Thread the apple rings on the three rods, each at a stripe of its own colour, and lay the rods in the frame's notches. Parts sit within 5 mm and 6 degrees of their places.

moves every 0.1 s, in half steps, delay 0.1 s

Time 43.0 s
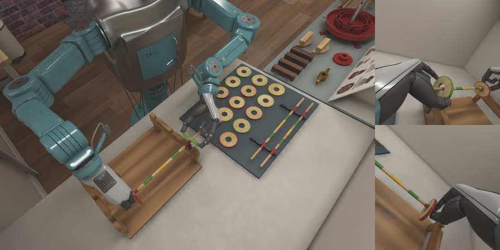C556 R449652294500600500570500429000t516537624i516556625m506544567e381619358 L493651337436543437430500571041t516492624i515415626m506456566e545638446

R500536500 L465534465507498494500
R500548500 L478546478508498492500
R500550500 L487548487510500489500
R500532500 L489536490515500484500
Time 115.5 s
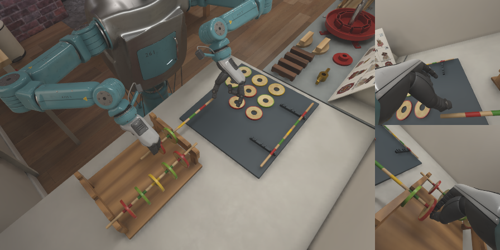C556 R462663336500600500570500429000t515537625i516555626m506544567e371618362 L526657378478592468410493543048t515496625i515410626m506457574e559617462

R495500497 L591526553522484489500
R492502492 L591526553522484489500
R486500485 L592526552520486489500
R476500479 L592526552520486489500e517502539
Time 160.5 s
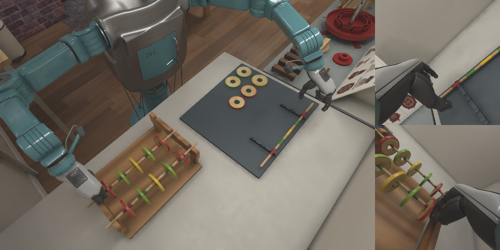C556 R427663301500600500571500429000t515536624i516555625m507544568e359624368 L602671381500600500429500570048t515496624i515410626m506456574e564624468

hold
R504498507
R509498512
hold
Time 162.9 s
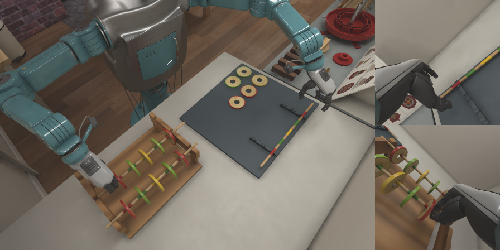C556 R433662307500600500570500429000t515536624i516555625m507544567e359624368 L602671381500600500429500570048t515496624i515410626m506456574e564624468

R473500473
R481498482t501506498
hold
hold
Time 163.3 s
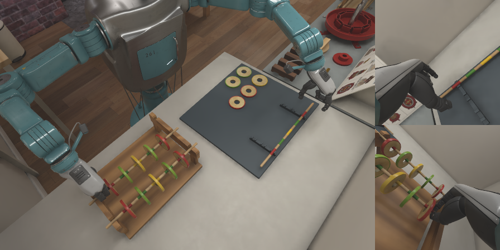C556 R428663302500600500570500429000t515536624i516555625m507544567e359624368 L602671381500600500429500570048t515496624i515410626m506456574e564624468

hold
hold
hold
Rt501503499i501497499 L500516500t500497500i500503500
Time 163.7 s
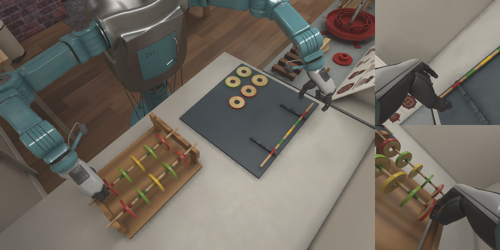C556 R428662302500600500570500429000t515537624i516555625m507544567e359624368 L602671381500600500429500570048t515496624i515410626m506456574e564624468

Rt500501500i500499500 L500530500t500491500i500508500
Rt500499500i500501500 L502526500t500489500i500511500
R500496500t500499500i500501500 Lt500489500i500511500
R500480500t500498500i500502500 Lt500490500i500511500
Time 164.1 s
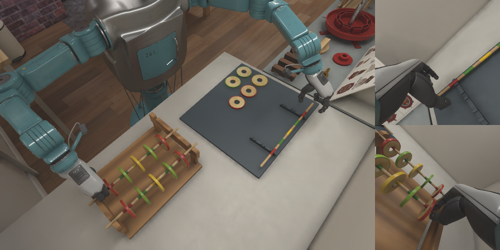C556 R428662302500600500570500429000t515536624i516556626m507544567e359624368 L602676381500600500428500570037t515489625i515417626m506456574e564626468

R500460500t500497500i499503500e503482497 Lt500491500i500512500
R502446501t500495500i499506500m500500502 Lt500491500i500513500
R509442502t500497500m500499503 Lt500490500i500507500
R540456511498500499500t500498500m500498504 Lt500500499i500503499
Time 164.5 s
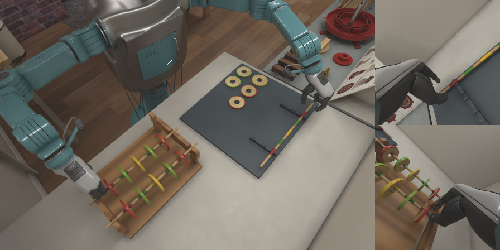C556 R428655302500600500570500429004t515532624i516559626m507544567e360621368 L602675381500600500429500570018t515477625i515432626m507456574e564626468

R574474519495500495500m500499504 Lt500495499i501507498m500500498
R597490526494498493500i500501500 L500500500t500497500i500502500m499500500
R603498529494498493500 Lt500497500i500502500
R606500530492500494500m500501502 Lt500496499i500503499m500500498
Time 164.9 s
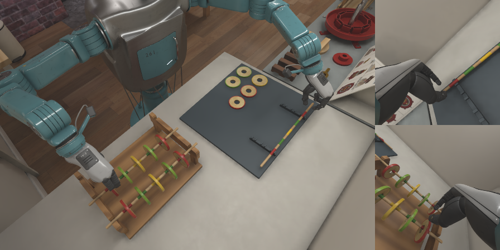C556 R442648306503600497570496429007t515531624i516563626m507542572e366619365 L602676381500600500429500570009t515472624i516439625m506456573e564626468

R606500530492500492500e552484477 Lt499500500i500499500m500500501
R605500528492500492500 Lt500497500i500502500m501500500
R603500529492500492500 L500500500t500497500i500502500m500500498
R606502530492498492500 Lt500500501i499498500m500500501
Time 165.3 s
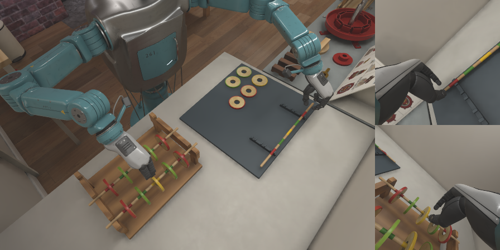C556 R464648312508599491570488429008t515531624i516563626m507543574e377616360 L602676381500600500429500570007t515470624i516439625m506457573e565626468

R603502529492498492500
R605500528494500491500e575486488
R605500528494500491500 Lt500501500
R603500529492500492500
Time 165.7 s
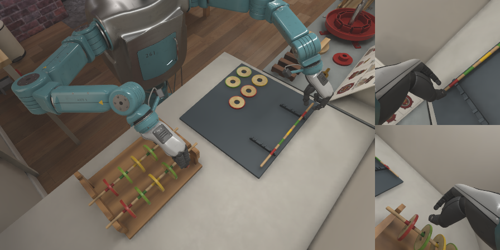C556 R487649318514598486569481431008t515531624i516563626m507543574e392614357 L602675380500600500428500570008t515469625i515437625m506457574e564626468

R603504529492500492500
R605500528492500492500
R603502529492500492500e589500510
R602514529492498492500e586504515
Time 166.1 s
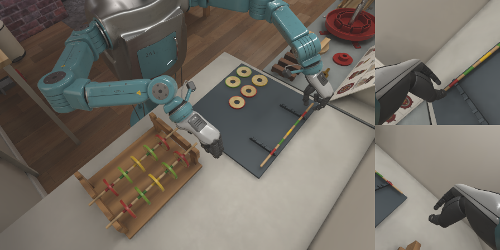C556 R510649324519596481568473432008t515531624i516563626m507543574e410614356 L602676380500600500429500570008t515470625i515437625m506457574e564626468

R597530526492498494500
R594546525492500494500
R592554525492500494500
R590556526492500492500
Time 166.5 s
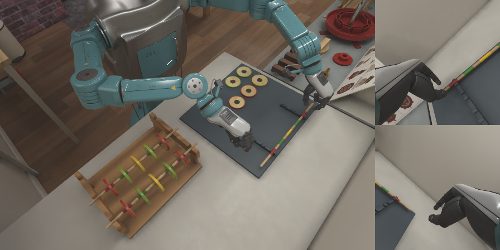C556 R531654330524594476567466434008t515531624i516563626m507543574e429617360 L602675380500600500429500570008t515470625i515437625m506457574e564626468

R588556524492500492500e580538541
R577560523494500493500
R564562518495500495500
R537558510
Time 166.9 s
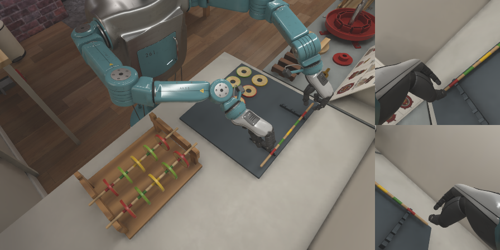C556 R550666335528592472565460436008t515531624i516563626m507543574e447626369 L602675381500600500429500570008t515470625i515437625m506457574e564626468

R513548503
R500528498
hold
hold
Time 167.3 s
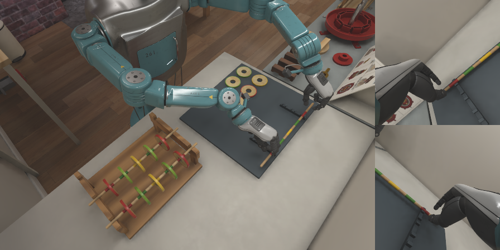C556 R555676337530591471565458436008t515531624i516563626m507543574e452632373 L602675380500600500429500570008t515470625i515437625m506457574e564626468

hold
R503510495 L500512500
R506520492 L500522500
R509524494 L500528500
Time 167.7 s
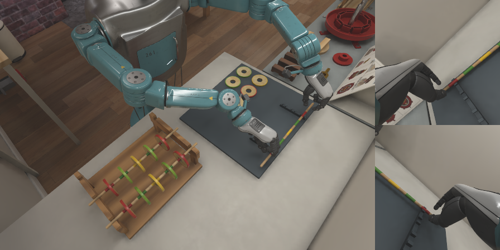C556 R555678336530591471565458436008t515531624i516563626m507543574e452633373 L602677381500600500429500570008t515470625i515437625m506457574e564626468

R507520494500498498500 L500524500
R503512495 L500514500
hold
hold
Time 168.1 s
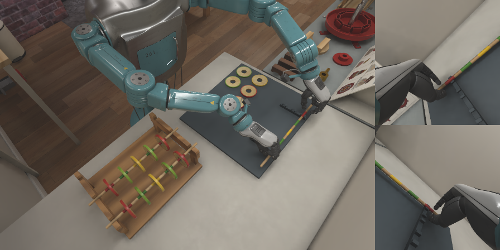C556 R556681335531591471565458437007t515531624i516563626m507543574e454636375 L602681380500600500429500570008t515470625i515437625m506457574e564629468

hold
Rt500504500i500494500 Lt500494500i500503501
hold
Rt500505500i501494500 Lt500494500i500505500
Rt500504500i501494500 Lt500494500i501507500
Rt500504500i501494500 Lt500500499i501506500
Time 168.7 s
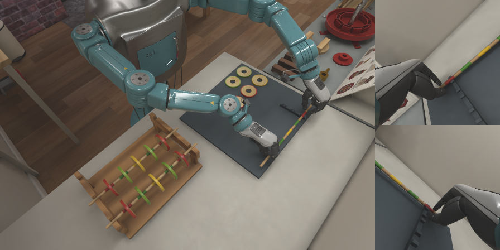C556 R556681335531591471565458437001t515534624i516558626m507543574e454636375 L602681381500600500429500570002t515465625i515440626m506457574e564629468

Rt500501499i500496499 Lt500500499i501506499
Rt500505498i501494497m500500499 Lt500494499
Ri501495497m500500497 Lt501490498i501505498m500500497
hold
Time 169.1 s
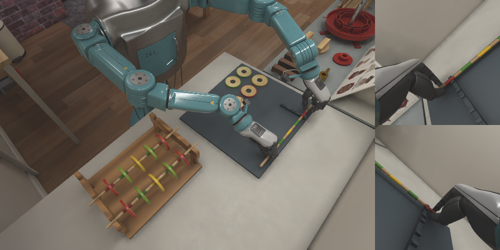C556 R556681335531591471565458437000t515534624i516553626m507543574e454636375 L602681381500600500429500570000t515465625i516446626m506457574e564629468

Rm500500497 Lm500500497
Ri500497499m500500497 L500500500m500500497
Rm500500497 Lm500500497
hold
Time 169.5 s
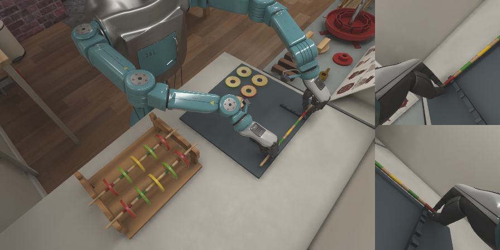C556 R556681335531591471565458437000t515536624i516554625m507543570e454636375 L602681381500600500429500570000t515464625i516445626m506456571e564629468

Rt500502499i500498499 Lt500496499i500503499
Rt500499500i500500499m500500502 Lt500501500i500501500m500500502
Ri500501500m500500502 Li500499500m500500502
Rt500498500i500502500 Lt500502500i500498500
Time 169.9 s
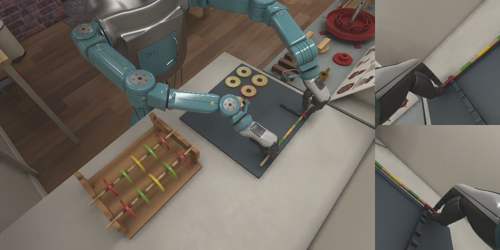C556 R556681335531591471565458437000t515535624i516555625m507543569e454636375 L602681381500600500429500570000t515465625i516444626m506457570e564629468

Rt500498500i500503500 Lt500502500i500497500
Rt500497500 Lt500502500i500497500
Rt500495500i499506500m500500502 Lt500505500i499494500m500500501
Rt500497500i499506500 Lt500504500m500500502
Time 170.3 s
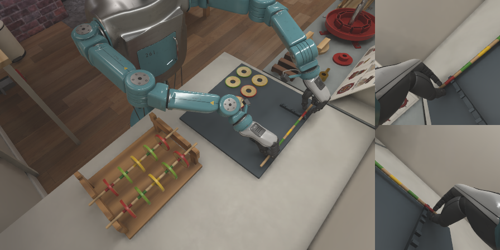C556 R556681335531591471565458437003t515532624i516558625m507543570e454636375 L602681381500600500429500570003t515467625i516442626m506456571e564629468

Rm500500502 Lt500502500m500500502
Rm499500502 Lm500500502
Lt501500499
Rm500500502 Lm500500501
Rm500500501
hold
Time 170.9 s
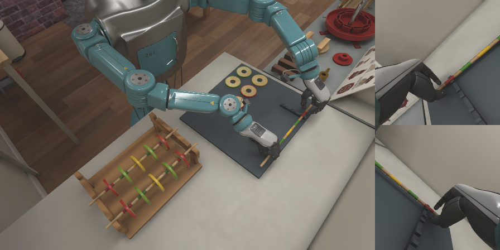C556 R556681335531591471565458437008t515530624i515563625m506543574e454636375 L602681381500600500429500570008t515470624i515437626m506456574e564629468

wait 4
R499494502 L500494500
R495486505 L500484500
R494478508 L500474500
R494476508e492478492 L500474500
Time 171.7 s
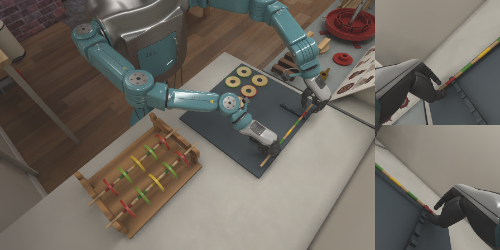C556 R555679336531591471565458437008t515530624i515563625m506543574e453635374 L602679381500600500429500570008t515470624i515437626m506456574e564628468

R495482505 L500480500
R497492503
hold
hold
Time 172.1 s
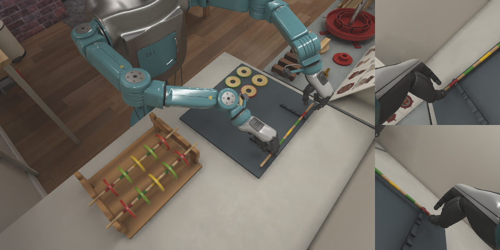C556 R554676337531591471565458437008t515530624i515563625m506543574e451632373 L602675381500600500428500570008t515470624i515437626m506456574e564626468

hold
R503508497 L500510500
R506518492 L500520500
R508524492499502502500 L502526500
R507520494 L502522500
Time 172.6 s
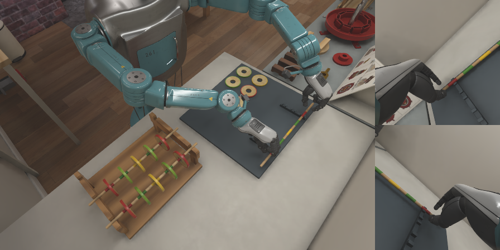C556 R555678336530591471565458437008t515530624i515563625m506543574e452633374 L602678381500600500429500570008t515470624i515437626m506456574e564627468

R503512497500500500500 L500514500
R502504500
hold
hold
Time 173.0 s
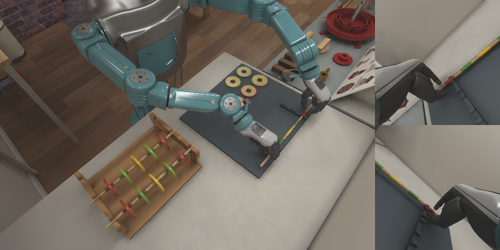C556 R556681335530591470565458437008t515530624i515563625m506543574e454635376 L602681381500600500429500570008t515470624i515437626m506456574e564629468

Rt500502500i500498500 Lt499498500i500504500
Rt500504500i500496500 Lt500496500i501506500
Lt500496500i501507499
Rt500503500i500496500 Lt500496500i501507499
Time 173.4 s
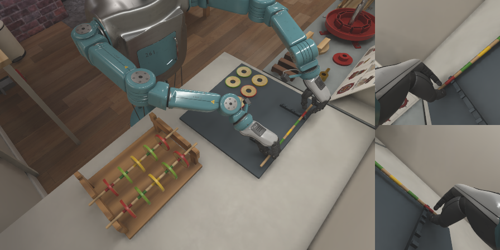C556 R556681335530591470565458437004t515532624i516561625m506543574e454635376 L602681381500600500429500570004t515468624i516441626m506456574e564629468

Rt500503500i500496500 Lt500496500
Rt500503500i500496500 Lt500496500i500504500
Rt500501500i500496500 Lt500498499i500502499
Rt500498500i500495500 Lt500496498i500504498m500500497
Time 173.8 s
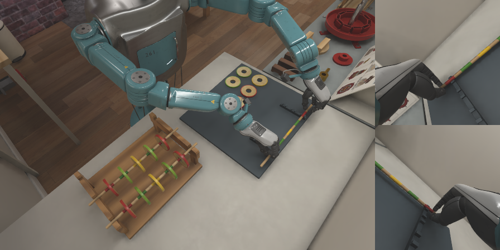C556 R556681335530591470565458437000t515535624i516556625m506543574e454635376 L602681381500600500429500570000t515465625i516445626m506456574e564629468

Li501504498
Rt501504499i501497498m500500499 Lt500494499i501506499m500500497
Rt501507499i501496498m500500497 Lm500500497
Ri501496498 Lm500500497
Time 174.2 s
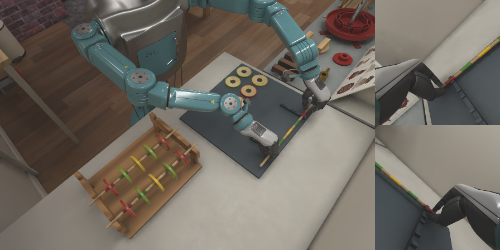C556 R556681335530591470565458437000t515534624i516554625m506543574e454635376 L602681381500600500429500570000t515465624i516446626m506456571e564629468

Rt500505499m500500497 Lm500500497
Rm500500497
Rm500500497
R500498500m500500497 L500498500
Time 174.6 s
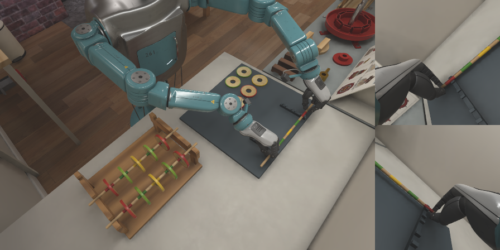C556 R556681335530591470565458437000t515535624i517554625m506543570e454635376 L602681381500600500429500570000t515465625i516446626m506456567e564629468

R498482500 L498482500502500500500
R492462500 L492462500
R479448499 L479448499e502468508
R465442498 L465442498e503464512
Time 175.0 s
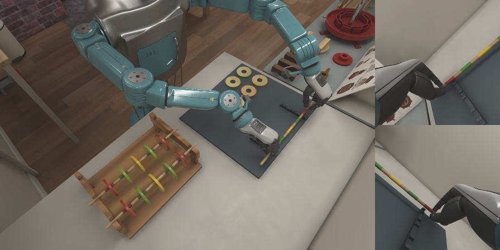C556 R555675335530591470565458437000t515535624i517554625m506544567e453633374 L601675381500600501428500570000t515465625i516446626m506456567e564627468

R450436497 L450436497e502464508
R438428498e433448458 L438428498e500460508
R430424500e429446461 L430424498
R428426499e429452468 L427424497
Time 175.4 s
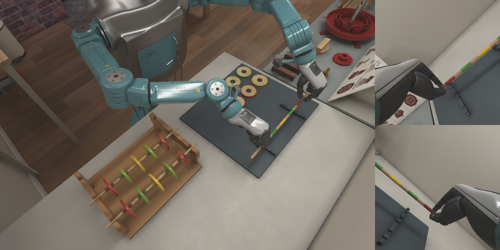C556 R544661335530591470565458437000t515535624i517554625m506544567e442624366 L589661380500600500428500570000t515465625i516446626m506456567e565619470

R419440499e421464469 L419440497
R411454498e409472472 L409454497
R403470498e404482476 L403470496
R401478497e403486482 L401476497
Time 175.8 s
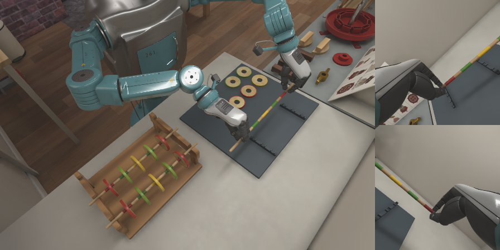C556 R526649334530590470565457437000t515535624i517554625m506544567e424616359 L572649380501600500428500570000t515465625i516446626m506456567e563611469

R405482498e409490489 L403482496
R411484498e412496494 L411484498
R430488500e432494500 L430488498
R451492499 L450492497
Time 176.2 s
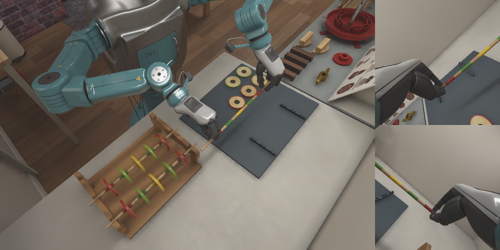C556 R506645334530591470565457437000t515535624i517554625m506544567e404614356 L552645379501600500428500570000t515465625i516446626m506456567e559607466

R475494500 L475496498
R492500500 L492498500
hold
L500500500
B499501500
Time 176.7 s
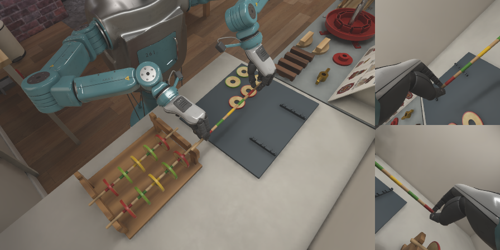C556 R501644334530591470565458437000t515535624i517554625m506544567e397613356 L547645379500600501428500570000t515465625i516446626m506456567e558606463

Lt502494499m500500499 B492506500
B481515500
B471522499
Rt502505499m500501499 B468524499
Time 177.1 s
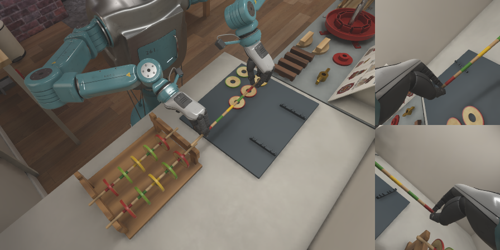C556 R501645340530591471565458436000t515535624i517554625m506544567e397613361 L547645385500600501428499570000t515465625i516446626m506456566e558606468

B474519500
B487510500
hold
hold
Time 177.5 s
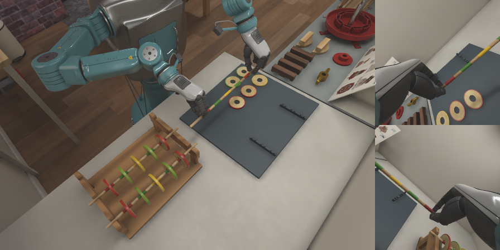C556 R501644353530591470565458437000t515536624i517554625m506544566e397613375 L547644398500600500429500570000t515465625i516446626m506456566e557606482

hold
hold
hold
hold
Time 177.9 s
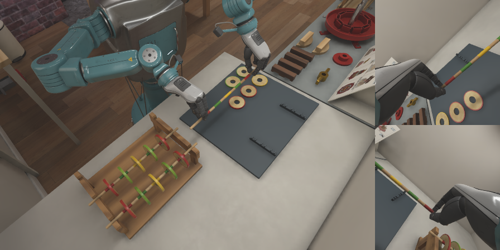C556 R501644351530591470565458436000t515536624i517554625m506545566e397613374 L547645396500600501429500570000t515465625i516446626m506456566e557606481

hold
hold
R480504503 L480504503
R458508506 L460508505498502500500
R437512511500502500500 L436510509
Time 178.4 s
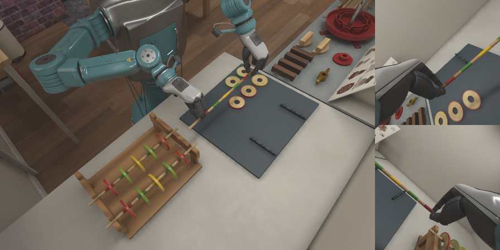C556 R498645352530591470565458436000t515536624i517554625m506545566e396614374 L544645397500600501429500570000t515465625i516446626m506456566e557606481

R423514512 L423514512
R411516513 L411518513
R405518514 L406518512
R403518515 L404518512e465488465
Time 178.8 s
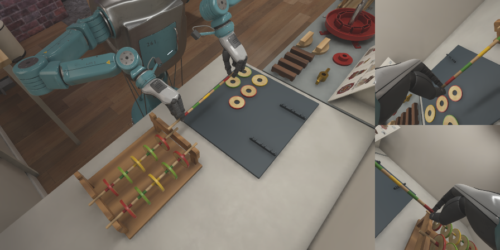C556 R481648354530591470564458436000t515536624i517554625m506545566e380617377 L527648399500600499429500571000t515465625i516446626m506456566e554606477

R405518514 L404518512
R404520512 L404518510
R405520508502502500500 L405518506500502500500
R416522491 L413520490
